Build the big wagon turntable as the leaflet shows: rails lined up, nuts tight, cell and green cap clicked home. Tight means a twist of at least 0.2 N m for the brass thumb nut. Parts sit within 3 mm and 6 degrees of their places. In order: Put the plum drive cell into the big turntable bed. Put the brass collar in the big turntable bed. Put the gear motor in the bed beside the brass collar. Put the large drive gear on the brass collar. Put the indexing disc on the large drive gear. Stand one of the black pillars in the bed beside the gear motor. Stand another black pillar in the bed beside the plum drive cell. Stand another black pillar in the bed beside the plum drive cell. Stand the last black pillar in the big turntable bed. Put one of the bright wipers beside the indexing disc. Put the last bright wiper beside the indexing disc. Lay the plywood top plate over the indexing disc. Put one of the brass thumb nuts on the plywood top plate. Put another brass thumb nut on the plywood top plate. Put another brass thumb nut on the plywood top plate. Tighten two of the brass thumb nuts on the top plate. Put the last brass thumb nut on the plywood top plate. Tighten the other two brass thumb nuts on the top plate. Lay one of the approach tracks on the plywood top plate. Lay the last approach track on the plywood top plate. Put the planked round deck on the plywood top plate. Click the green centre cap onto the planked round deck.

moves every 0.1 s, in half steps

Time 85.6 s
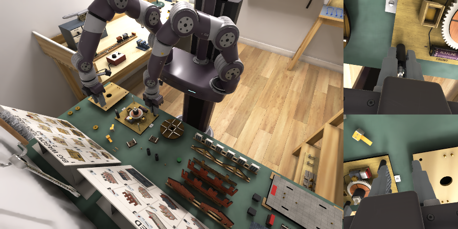C550 R408656399500600500417500555034e444550433 L473676403500600500418500557015e506558407

hold
hold
L501500502500500500510
L501500502500500500509
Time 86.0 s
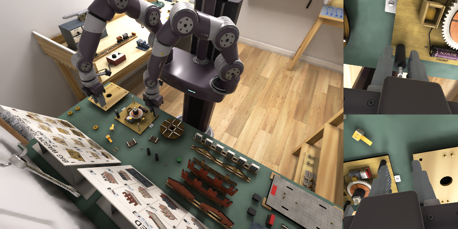C550 R408656399500600500417500555034e444550433 L473677403500600500418500557025e506558407

L503498500
L503494500
L503478500
R506498498 L503460500
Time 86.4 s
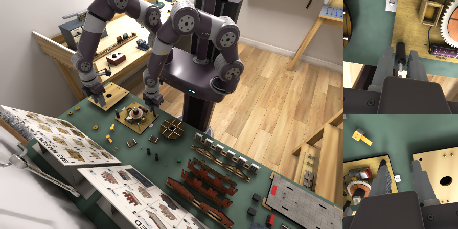C550 R408656399500600500417500555034e444550433 L473674403500600500418500557024e507557407

R518500487 L501442502
R532502476 L503426500
R549504462 L505410496
R564506449 L512404493500500500503
